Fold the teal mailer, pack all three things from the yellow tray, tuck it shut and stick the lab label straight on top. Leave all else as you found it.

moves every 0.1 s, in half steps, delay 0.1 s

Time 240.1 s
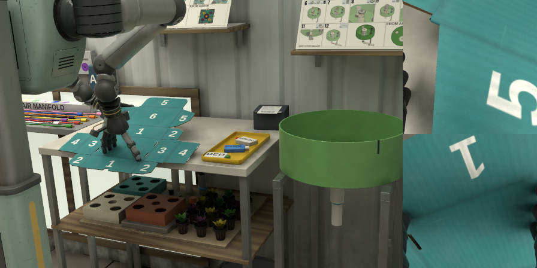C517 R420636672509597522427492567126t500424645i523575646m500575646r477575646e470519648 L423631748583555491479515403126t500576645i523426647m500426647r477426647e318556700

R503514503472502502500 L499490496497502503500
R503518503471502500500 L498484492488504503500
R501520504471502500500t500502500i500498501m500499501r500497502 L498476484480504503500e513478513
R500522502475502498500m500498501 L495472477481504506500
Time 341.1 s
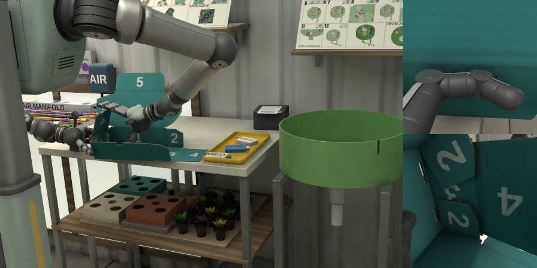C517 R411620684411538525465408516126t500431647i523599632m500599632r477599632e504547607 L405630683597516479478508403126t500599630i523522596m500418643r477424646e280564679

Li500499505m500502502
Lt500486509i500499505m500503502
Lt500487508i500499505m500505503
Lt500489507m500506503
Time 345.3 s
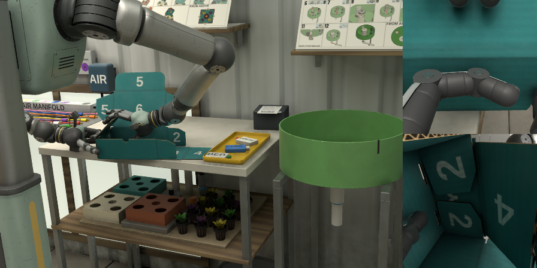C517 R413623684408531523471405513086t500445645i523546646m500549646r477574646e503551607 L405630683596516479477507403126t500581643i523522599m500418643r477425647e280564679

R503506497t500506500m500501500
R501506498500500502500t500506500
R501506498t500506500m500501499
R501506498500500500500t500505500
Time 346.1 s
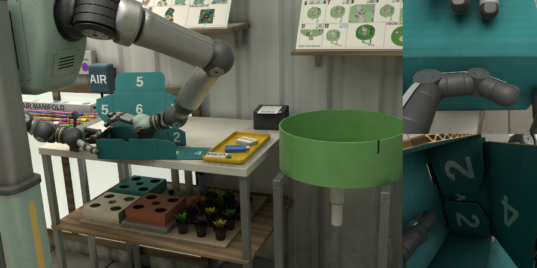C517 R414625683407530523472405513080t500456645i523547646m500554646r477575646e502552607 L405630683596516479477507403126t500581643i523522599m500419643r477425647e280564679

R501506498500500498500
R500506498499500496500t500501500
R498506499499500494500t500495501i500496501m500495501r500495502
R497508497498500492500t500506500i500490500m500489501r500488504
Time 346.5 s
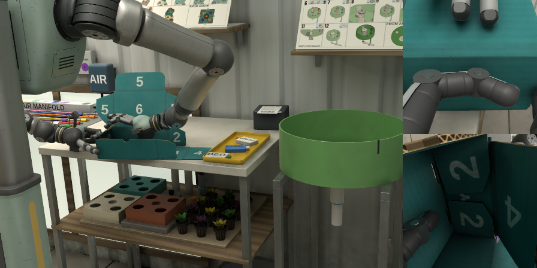C517 R414626683408532523471405513078t500458645i523548646m500554646r477575646e502552607 L405630683596516479477507403126t500581643i523522599m500419643r477425647e280564679

R497508497498498492500t500518497i500483499m500483500r500482505
R500510498498498492500t500521496i500482499m500485500r500483505
R500508498498500490500t500518496i500483498m500486499r500486502
R499508496497500488500t500520493i500476496m500479497r500480497
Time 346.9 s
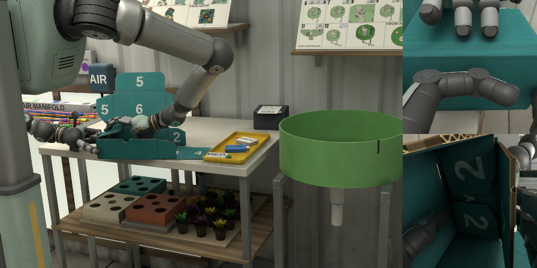C517 R414628683410537522465407514048t500474643i523538646m500540647r477557651e502550609 L405630683596515479477507403126t500581643i523522599m500419643r477425647e280564679

R500508498497500488500t500516495i500478497m500480497r500482496e499484515
Rt500509497i500480497r500489496
R500500498500500502500t500500501i500484498m500488498r500499498
Rt500493504i500487499m500491499r500505500
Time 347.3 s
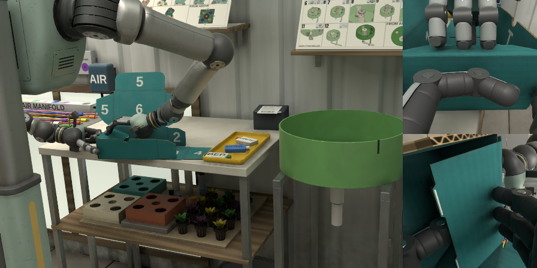C517 R414628683412542521461409515025t500489638i523530646m500532646r477538648e502548610 L405630683596516479477507403126t500580643i523522599m500419643r477425647e280564679

R501506498t500489504i500492499m500496500r500507500
Rt500487504i500495499m500499500r500508500
Rt500488503i500495499m500499500r500507499
Rt500487503i500503500m500502500r500486499
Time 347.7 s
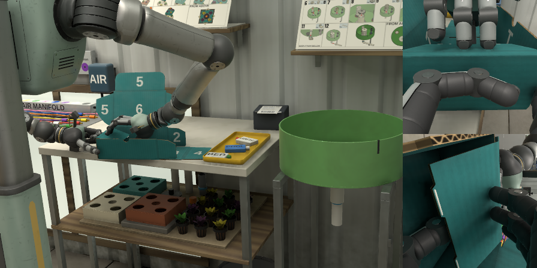C517 R414627683411540521463408515032t500480642i523529647m500529646r477545647e502549610 L405630683596516479477507403126t500580643i523522599m500419643r477425647e280564679

Rt500489502i500505500m500504501r500486500
R498508499498500492500
R493516497497500480500i500503500r500496500
R491518498496500474500
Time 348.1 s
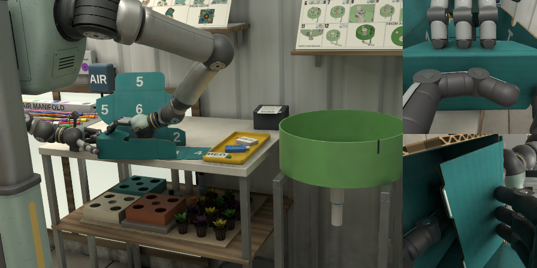C517 R414628683411541521461409515049t500468645i523534647m500534647r477536647e502548610 L405630683596516479477507403126t500580643i523522599m500419643r477425647e280564679

R491516498495500479500t500498500i500499500r500495499
R491516498496500482500i500497500m500495500r500493499
R491516498496500482500t500495500i500496500r500492499
R491516498494500485500t500494500i500494500m500493499r500492499
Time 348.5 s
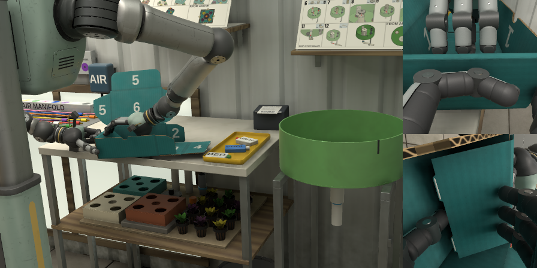C517 R414629683418553520449415516051t500469645i523538646m500538647r477537647e503543613 L405630683596516479477508403126t500580643i523522599m500419643r477424647e280564679

Ri500493500m500492499r500491499
R495520495t500493500i500493500m500491499r500491499
Ri500492500m500490499r500490499
Rt500492501i500491501m500490500
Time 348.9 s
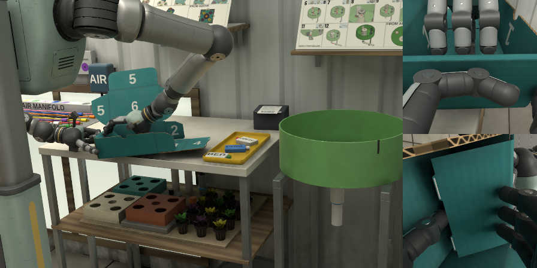C517 R413629684419556519447417516051t500468644i523537646m500538646r477536646e502543614 L404630683596516479477508403126t500580643i523522599m500419643r477424647e280564679

Rt500492501m500489499r500490499
R495518497496500493500t500491501i500490500r500490499
R497514497496496493500i500489500m500489499
R498508499496494491500t500491502i500489500
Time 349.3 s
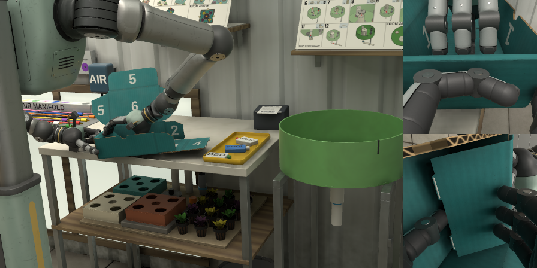C517 R413628684419555519447417516049t500468644i523536647m500534646r477532646e502543614 L404630683596516479477508403126t500580643i523522599m500419643r477424647e279564679

R498502499495492489500t500492501i500489500m500492500r500494500
R498498499496492484500r500503501
R500500498497494480500i500490499m500499500r500506501
R501500496497498478500t500497500m500504500r500508501
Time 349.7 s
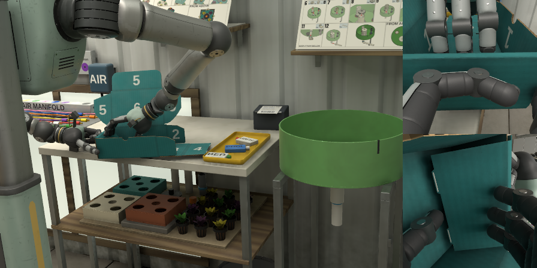C517 R414628684421559513442420516046t500462645i523532647m500526646r477526646e501540618 L405630683596516479477507403126t500580643i523522599m500419643r477424647e279564679

R499498496497500478500t500499500m500507500r500508501
R497498497497498480500i500503500r500508501
R496500499498498484500t500504500i500507501m500505501r500507502
R495502497499498486500t500505500m500504501r500506502
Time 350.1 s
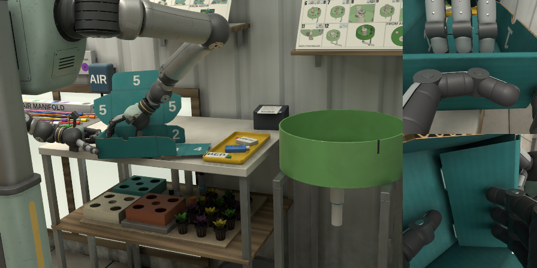C517 R415628684430570511431429517052t500460645i523525646m500530646r477531646e500535621 L405630683596516479478507403126t500580643i523522599m500419643r477424647e279564679

R495502497t500505500i500505500r500506502
Rm500502500
Rm500501500r500504501
Rm500499500r500503501
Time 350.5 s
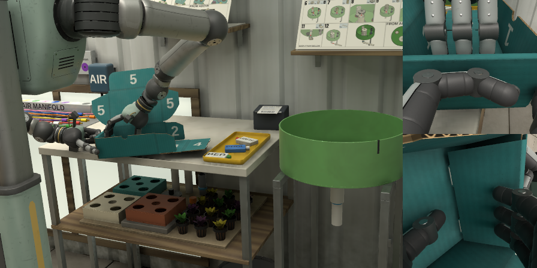C517 R415628684434574511427433517051t500465645i523532647m500534647r477534647e500533622 L405630683597516479478507403126t500580643i523522599m500419643r477424647e279564679

Rm500499500
R495500497t500504500i500497500m500497500r500498500
R491498498500498502500t500507500i500493500m500494500r500493500
R489498498500498508500t500510500i500490500m500491500r500490500
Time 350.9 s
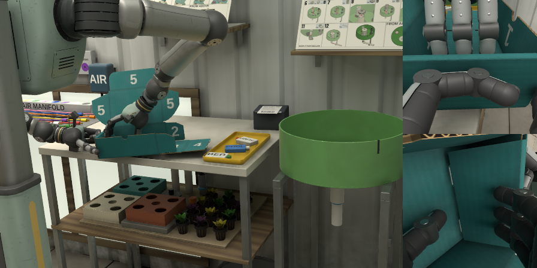C517 R415628684434574511428433517047t500467645i523532647m500532647r477533647e500533622 L405630683597516479478507403126t500580643i523522599m500419643r477424647e279564679

R489500498502500516500t500506499i500495500m500495500r500490500
R489502496503500522500t500506499i500495500m500495500r500495500
R489502496503500522500t500502499i500499500m500499500r500499500
R489500498501500522500t500506499i500498500m500498500r500499500
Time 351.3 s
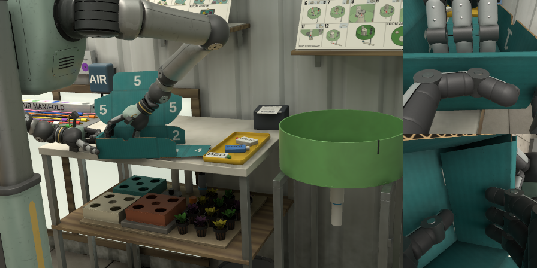C517 R413628684425565512437424516031t500475645i523523646m500523646r477522646e501538619 L405630683596516479478507403126t500580643i523522599m500419643r477424647e279564679

R487498499503500524500t500513496i500495499m500495499r500496499
R489498498503500520500t500518494i500492498m500492498r500493498
R491498498501500514500t500514495i500493498
R493500497502500510500t500492503i500503502m500503502r500504502
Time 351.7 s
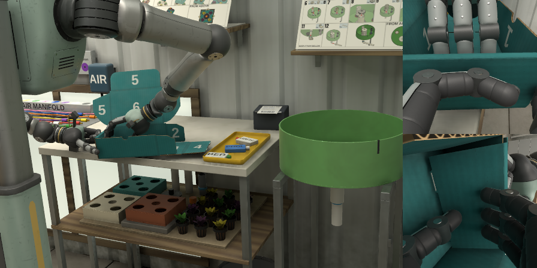C517 R412628684417554513447416515015t500485642i523518645m500518645r477518645e501543617 L405630683596516479478507403126t500580643i523522599m500419643r477424647e279564679

Ri500506503m500507503r500507504
Ri500508503m500508503r500508504
Ri500506502m500506502r500507503
Ri500505501r500506502
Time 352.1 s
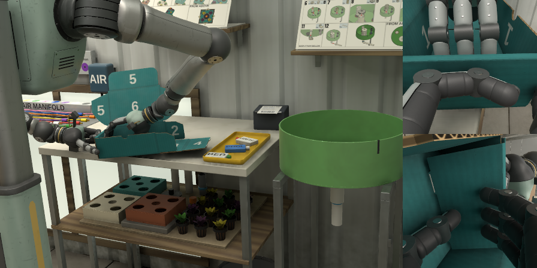C517 R411628684415551514451414514023t500480644i523520647m500521646r477519646e501545616 L405630683596516479478507403126t500580643i523522599m500419643r477424647e279564679

hold
R493496497501498504500t500496500i500505500m500504500r500508501
R489492498502500510500t500491500i500508499m500508500r500512500
R485490499502500516500t500487500i500510499m500512500r500517500
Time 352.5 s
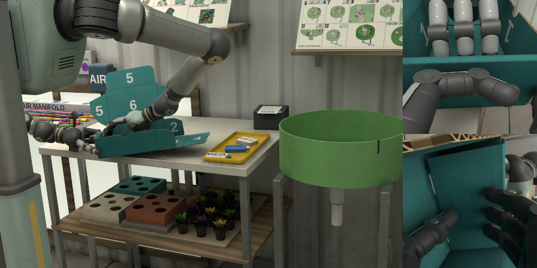C517 R411628684414550514452414514029t500477645i523524647m500523647r477521647e500545616 L405630683597516479478507403126t500580643i523522599m500419643r477424647e279564679

R484488500502500516500t500484500i500509500m500515500r500520500
R482488502503500514500t500484500i500506500m500515499r500519499
R482490502503500512500t500487499m500505499r500507499
R480494503500500510500m500498500r500496500
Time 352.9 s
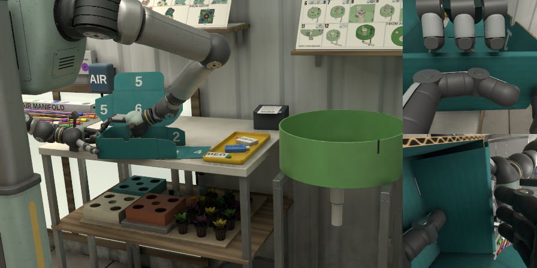C517 R409625684410541515461409513058t500463645i523534647m500538647r477541647e500548614 L405630683596516479478507403126t500580643i523522599m500419643r477424647e279564679

R474498502500500510500m500496500r500492500
R470500503t500496501m500497500
R467500501
R464498502t500499502
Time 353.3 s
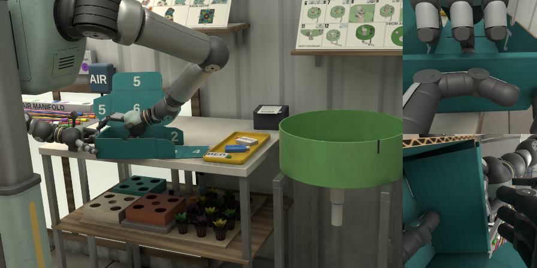C517 R406624685409537515464408513062t500457643i523536647m500537647r477537646e499550615 L404630683596516479478507403126t500581643i523522599m500418643r477423646e279564679

R464498502502500510500t500500502 Lm500502501
R467496501503500512500t500501502 Lm500504502
R471494500t500503502 Lm500505503
R475490500502500510500t500505502
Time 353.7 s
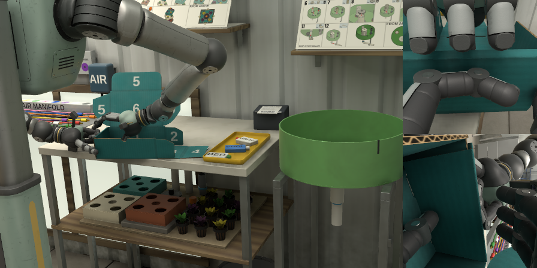C517 R402624686408536516466407513063t500456644i523536647m500537647r477537646e497552615 L404630683596516479478507403126t500581643i523522599m500419643r477423646e279564679

R473488500503500512500t500507502
R475488500503498512500t500509501 Lm500505503
Rt500512501
Rt500515500
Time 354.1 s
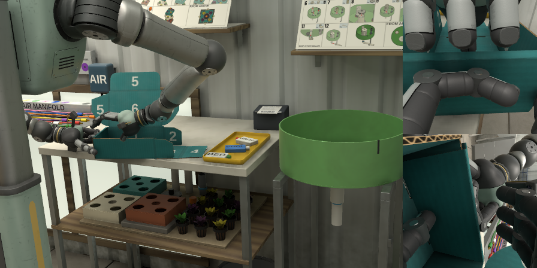C517 R401623686407534516468406513066t500453645i523536647m500537647r477537646e497553615 L403630684596516479478507403126t500583642i523522599m500419644r477423646e279563679

Rt500516500
Rt500518500
Rt500519499
Rt500520499
R478488501t500521498
R478488501t500522498
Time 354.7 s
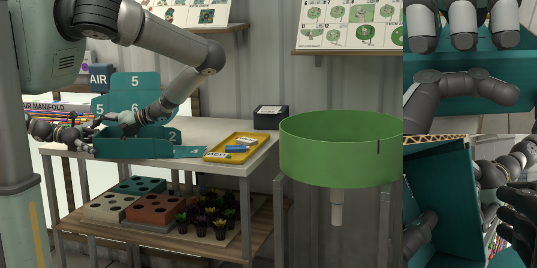C517 R401623686407534515468406513063t500456646i523536647m500537647r477537646e497553615 L403630684596516479477507403126t500583641i523522599m500418644r477424646e279563679

Rt500522497
Rt500523497
R480488501
R480488501t500523497
R482490500504500507500
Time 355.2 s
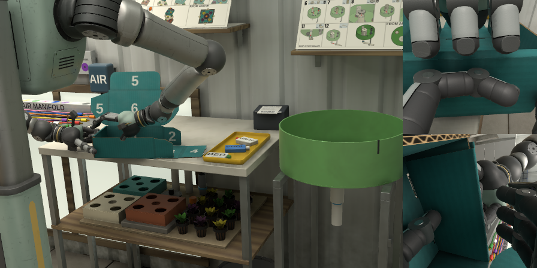C517 R401624686407534515468406513059t500460645i523536647m500537647r477537646e497553615 L403630684596516479477507403126t500584641i523522599m500418644r477424646e279563679

R485494499t500522496
R487496499503500505500t500522496
R487498499
R487500499
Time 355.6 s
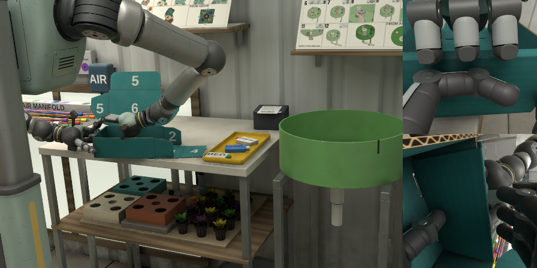C517 R402625686408535516467407513054t500465645i523536647m500537647r477537646e497553615 L403630684596516479477507403126t500584641i523522599m500418644r477424646e279563679

R490500500t500516497
R490500500t500513497
R490500500t500511498
R490500500t500508499
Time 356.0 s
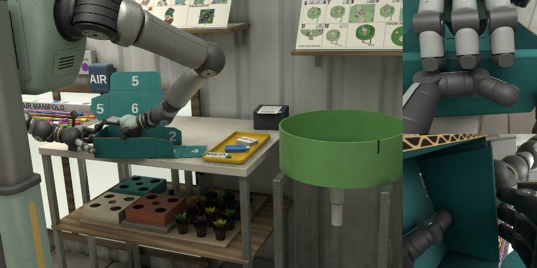C517 R402627685407534516468406513048t500471644i523536647m500537647r477537646e496554615 L404630684596516479477507403126t500584641i523522599m500418644r477424646e279563679

R492500500t500506499
Rt500504500
Rt500502500
Rt500501500
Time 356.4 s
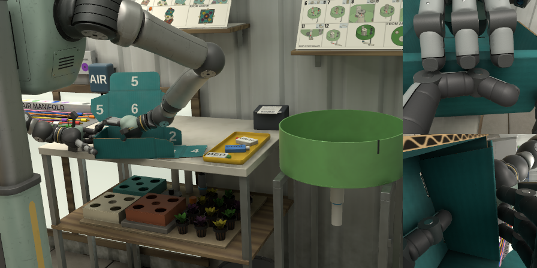C517 R403628685407534516467406513048t500471644i523536647m500537647r477537646e496554615 L404631684596516479477507403126t500584641i523522599m500418644r477424646e279564679

Rt500499500
Rt500498500
Rt500496501
Rt500495501
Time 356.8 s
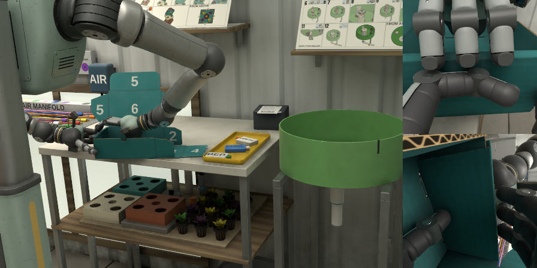C517 R403628685407534516468406513050t500469644i523536647m500537647r477537646e496555615 L404631684596516479478507403126t500584641i523522599m500418644r477424646e279564679

Rt500495501
Rt500500501i500498500m500499500r500499500
R494498499501500506500t500504501i500495500m500495500r500495500
R498496499500500510500t500508501i500492500m500492500r500492500
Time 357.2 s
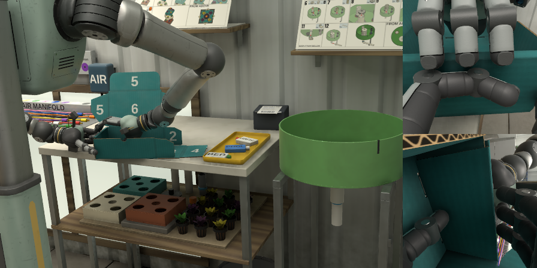C517 R403627685407533516469406513049t500468644i523534647m500535647r477535646e496555615 L404631683596516479478507403126t500584641i523522599m500418644r477424646e279564679

R498492499501500512500t500510501i500490500m500489500r500490500
R498490499501500512500t500505500i500488500m500497500r500501500
R498490499498502511500t500507499i500500499m500501499
R496492499498502511500r500501499
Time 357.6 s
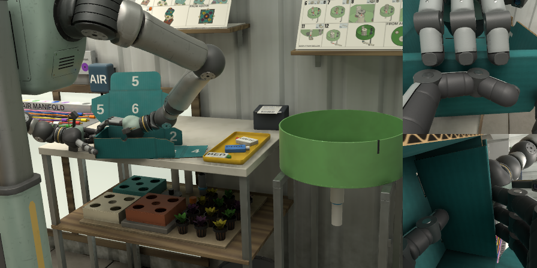C517 R404627685406529515473405513046t500467646i523528648m500531647r477534647e496556614 L404630683596516479477507403126t500584641i523522599m500418644r477424646e279564679

R496490499499500513500t500507499m500501500
R496488499499500513500t500507499
R496488499501500512500
R494488499500500510500
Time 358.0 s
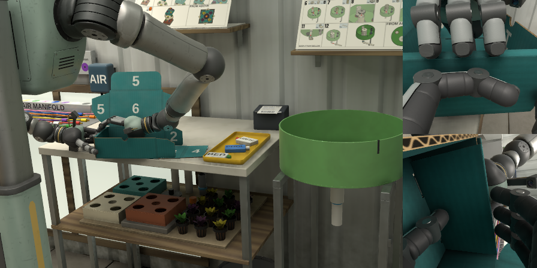C517 R405626685404524515478404515048t500468646i523530646m500533647r477535646e496557613 L404630683596516479477507403126t500584641i523522599m500419644r477424646e279564679

R492496500t500504499
R489502498501500506500t500512497i500495500m500494499r500495500
R487506499t500523492i500490498m500488497r500489498
R487508499t500532487i500484496m500484496r500484497
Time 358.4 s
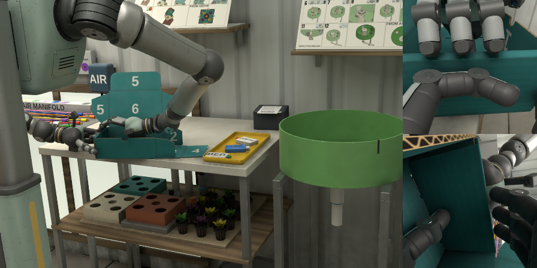C517 R405626685404521516481403516041t500471645i523527646m500530646r477533646e495559613 L404630683596516479477507403126t500584641i523522599m500419644r477424646e279564679

R489508498m500486497r500485497
R491508498t500522491i500485496m500484496r500483496
R493512497t500513496i500484496m500483496r500483496
R497516497t500506499i500484496m500484496r500483496
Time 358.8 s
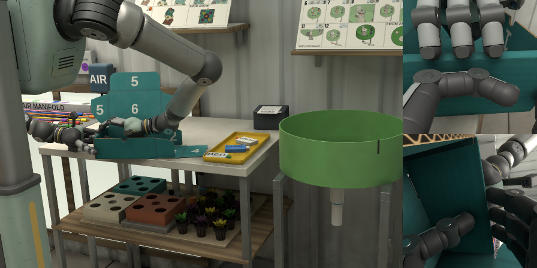C517 R404626686403520515483403514011t500497634i523524645m500526646r477529646e494560613 L404631683596516479477507403126t500584641i523522599m500419644r477424646e279564679

Rt500501502i500486497m500485497r500485497
R499518494t500498503i500487497m500487497r500486497 Lm500498498
Rt500496504i500489498m500488498r500488498 Lm500496497
Rt500493505i500490498m500490498r500489498
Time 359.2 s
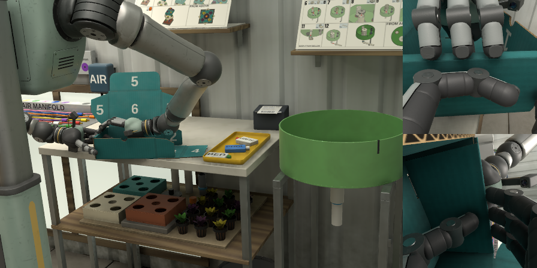C517 R404626686403518515484402513009t500499635i523524646m500526646r477529646e494560613 L404631683596516479477507403126t500584641i523522599m500418643r477424646e279564679

Rt500491505i500491498m500491498r500490498 Lm500500499
Rt500490506i500492498m500492498r500491498 Lm500503502
Rt500489507i500493499r500492499
Rt500489507m500493499
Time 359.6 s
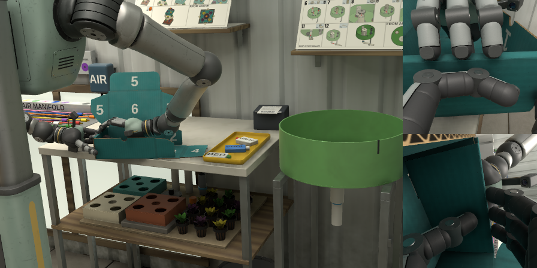C517 R404626685403518515484402514012t500498636i523525647m500527646r477530646e494561613 L404631683596516479477507403126t500583641i523522599m500417643r477424646e279564679

R497512495t500489506r500492499
R497508495i500493498
R499506496t500490505e501494504
R503504495
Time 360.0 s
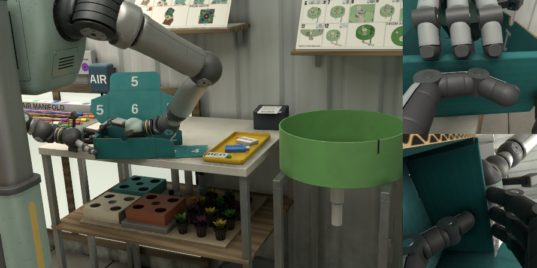C517 R404626685403519515483402514014t500495637i523525647m500527647r477530647e494560613 L404631683596516479477507403126t500583641i523522599m500417643r477424646e279564679

R503506495
R503510495t500494503
R501514496
R501516496498502499500i500493498
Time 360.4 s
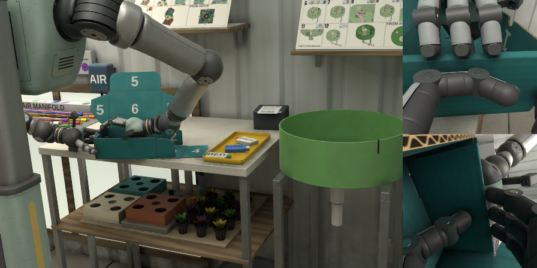C517 R405626685403519515483402514017t500492639i523524646m500527647r477529647e495559613 L404630683596516479477507403126t500583642i523522599m500418643r477424646e279564679

R501518496t500496502m500492498r500491498
R499520496t500498502i500491498m500490498
Rt500500501i500490498r500489498
Rt500501500i500489497m500488497r500487497
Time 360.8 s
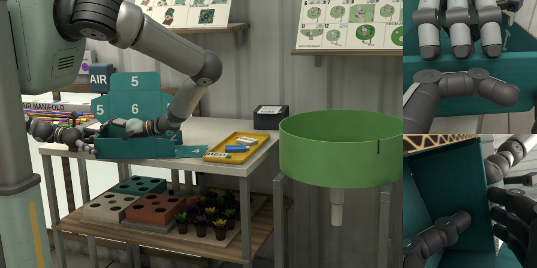C517 R405627685403519516484402514019t500492639i523526647m500529647r477532647e494560613 L404630683596516479477507403126t500583642i523522599m500418643r477424646e279564679

Ri500488497 Lm500504501
hold
Lm500504502
Lm500503502
hold
R501516494t500494503i500493498m500491498r500490498
R500512492t500482505i500501499m500499499r500498499
R502506489t500472506i500508500m500505500r500503500
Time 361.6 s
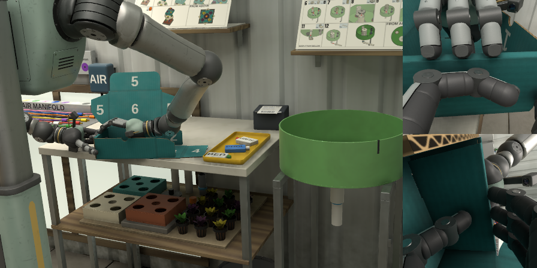C517 R405627685403519516484402514020t500491639i523527647m500530647r477532647e494560613 L404630683596516479477507403126t500583641i523522599m500419644r477424646e279564679

R501496487t500472505i500508500m500505500r500503500
R505486487t500473503i500507500m500505499
R512480489500500498500t500477501i500503500m500503500
R515472494500498482500t500483500m500501500 Lm500499499
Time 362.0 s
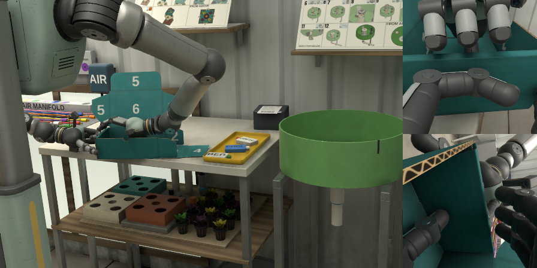C517 R406625683403521516482403516053t500464645i523535647m500535647r477535647e496558612 L405630683596516479477507403126t500582642i523522599m500421645r477426647e279564679

R516468496500498463500
R518472496499496451500t500499500
R518480496500496449500t500507500
R516482498500496449500t500509500
